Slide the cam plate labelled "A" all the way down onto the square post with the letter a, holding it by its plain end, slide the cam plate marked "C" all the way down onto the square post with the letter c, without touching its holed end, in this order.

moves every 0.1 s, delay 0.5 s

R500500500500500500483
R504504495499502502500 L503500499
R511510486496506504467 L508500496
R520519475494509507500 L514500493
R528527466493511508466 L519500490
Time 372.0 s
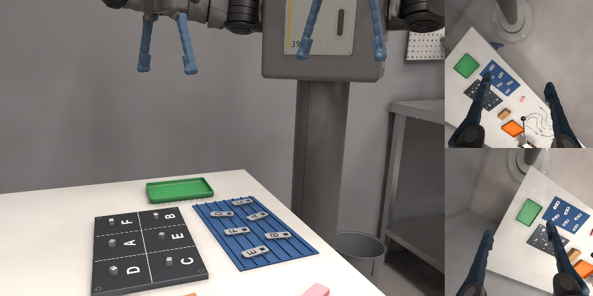C516 R470516465500600500583500445124e426463535 L554508427500600500583500445124e635447407

R532532461493511509500 L522500489
R534535458493512509482 L524500488
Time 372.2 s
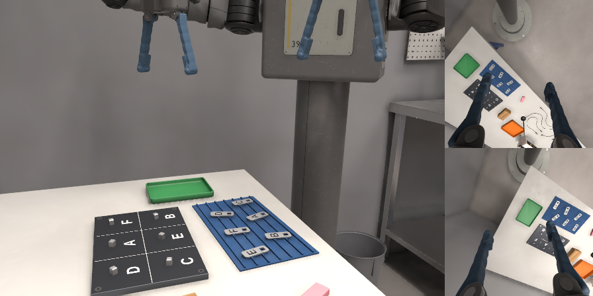C516 R470516465500600500583500445124e426463535 L554508427500600500583500445124e635447407

R535536457492512509500 L524500488
R535537457492511508483 L524500488
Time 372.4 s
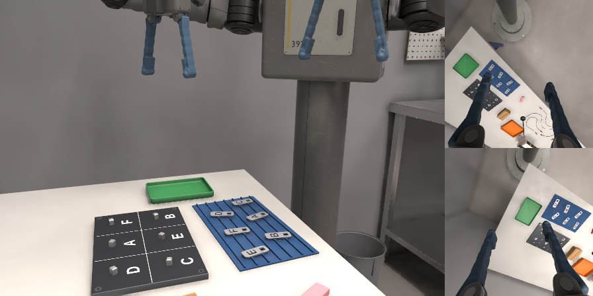C516 R472518462497600498581501442095e427463533 L555508426500600500583500445124e636447407

R535537458492511508500 L524500488
R534538459492511508482 L524500488
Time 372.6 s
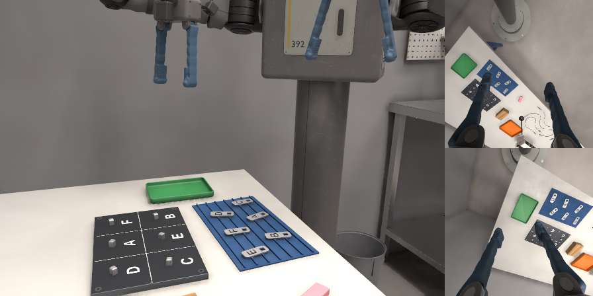C516 R476522456492600495577503436074e428465526 L559508425500600500583500445124e639448408

R533539460492511509500e539522445 L524500488
R533540460492511509500e543517447 L524500488
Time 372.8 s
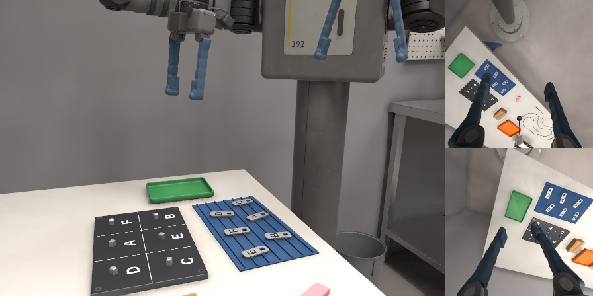C516 R482528449486599492572505431058e431466516 L563508423500600500583500445124e644448408

R532541461492511509500e549508449 L522500489
R531543462492511509500e554498450 L518500491
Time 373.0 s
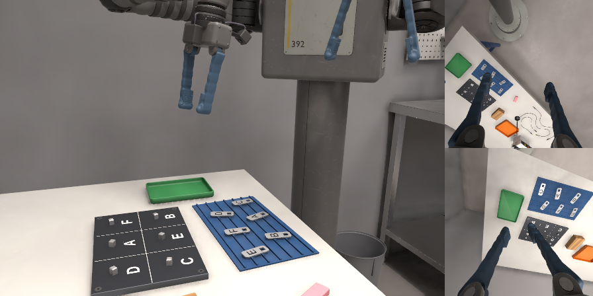C516 R488534442481597489567505426042e435468506 L567508421500600500583500445124e648449409

R529545464492512509500e557500454 L512500494
R526548466492512509500e559506459
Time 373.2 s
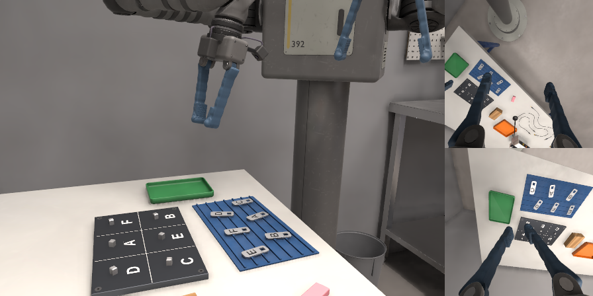C516 R493541435475596487562505422025e441471496 L571508419500600500583500445124e653449410

R521545473492511508500e555511466 L503500499
R514540481492511508500e548511474
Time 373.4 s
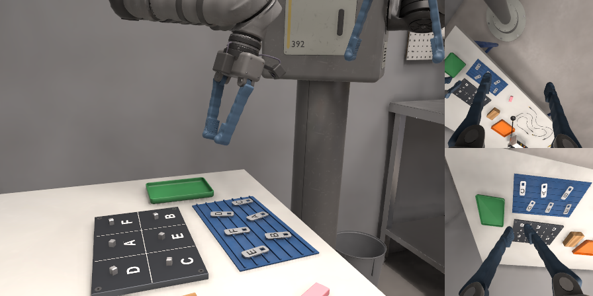C516 R499548429469594485557505418025e448474486 L574508417500600500583500445124e657450412

R507527489493509507500e534507484
R502515495e519504491
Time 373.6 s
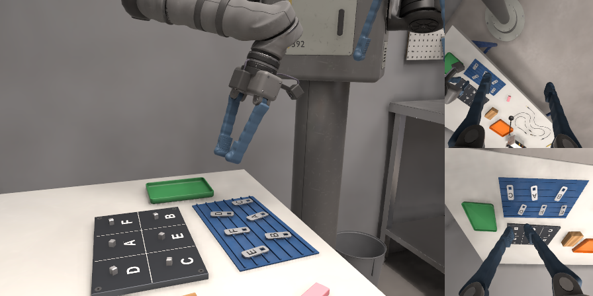C516 R504555423463591483551505414025e456475478 L577508415500600500583500445124e660451413

hold
hold
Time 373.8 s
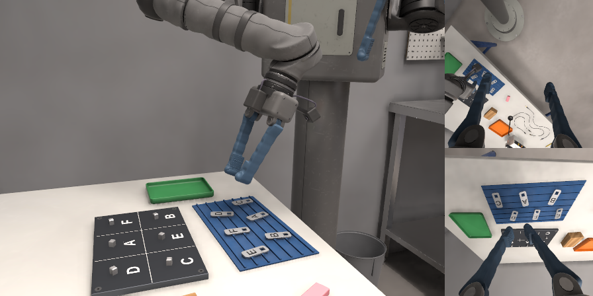C516 R509563417457589482544504410025e467475470 L578508415500600500583500445124e662451414

hold
hold
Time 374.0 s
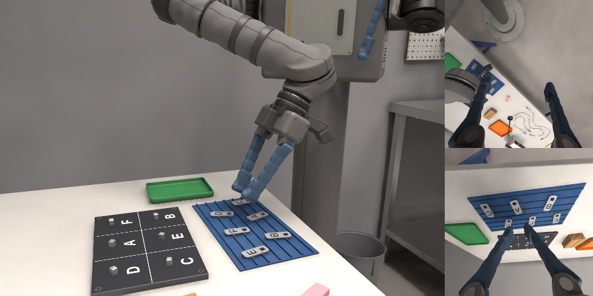C516 R511569414452586482538502408025e476477465 L579508415500600500583500445124e662451414

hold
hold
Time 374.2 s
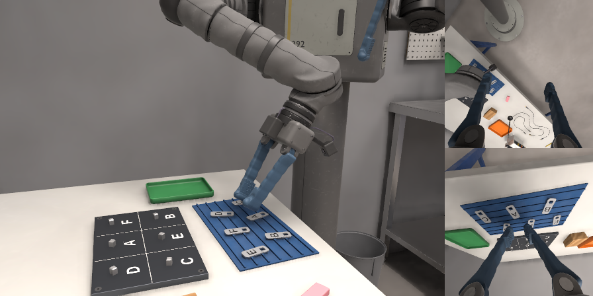C516 R511572413449584481535500406025e480478463 L579508415500600500583500445124e662451414

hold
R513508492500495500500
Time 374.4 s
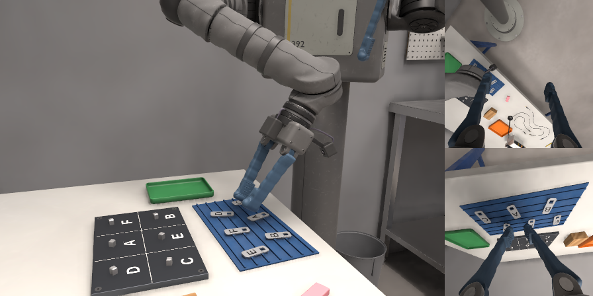C516 R511572413449584481535500406025e481478463 L579508415500600500583500445124e662451414

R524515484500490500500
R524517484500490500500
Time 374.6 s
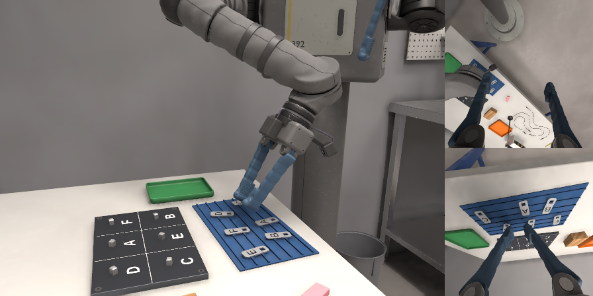C516 R511572413449584481535500406025e480478463 L579508415500600500583500445124e662451414

R514513490
R504509497
R501509500
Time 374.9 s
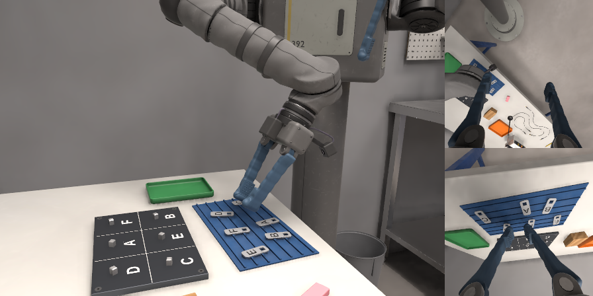C516 R511572413449584481535500407025e480478463 L579508415500600500583500445124e662451414

R500508500
R499508500
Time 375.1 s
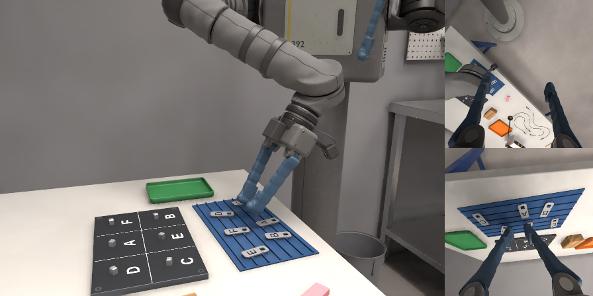C516 R514574411450584479540500408025e483480462 L579508415500600500583500445124e662451414

hold
hold
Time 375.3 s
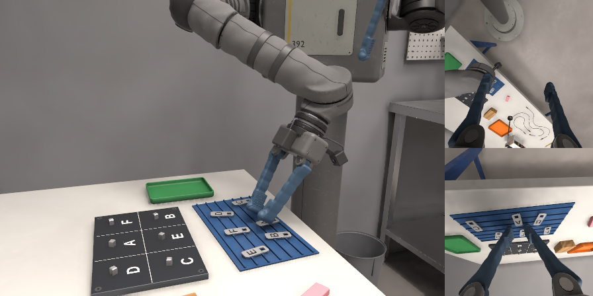C516 R517576409451584476544500410025e486482461 L579508415500600500583500445124e662451414

R500503500500500499492
hold
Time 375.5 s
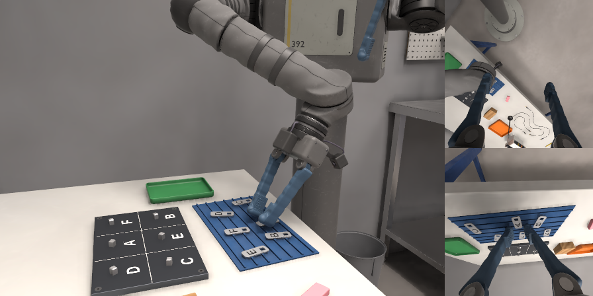C516 R518578409451584476544500410025e486483461 L579508415500600500583500445124e662451414

hold
R500503499
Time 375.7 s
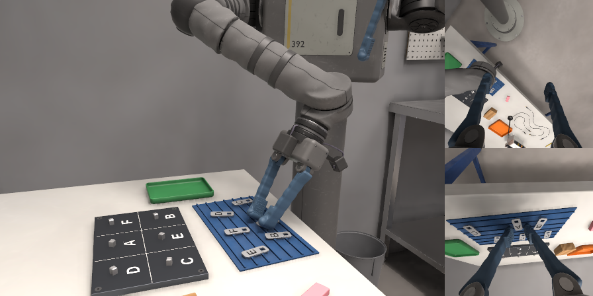C516 R518579409451584476544500410025e486483461 L579508415500600500583500445124e662451414

hold
hold
hold
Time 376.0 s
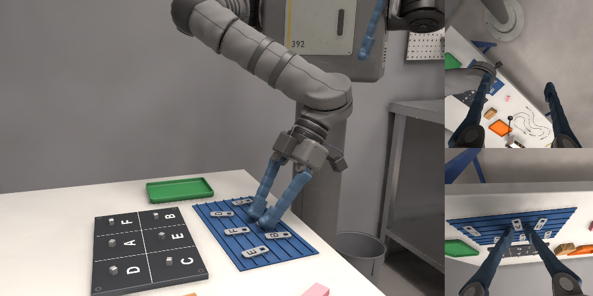C516 R518579409451584476544500410025e486484461 L579508415500600500583500445124e662451414

hold
R499504499500500500503
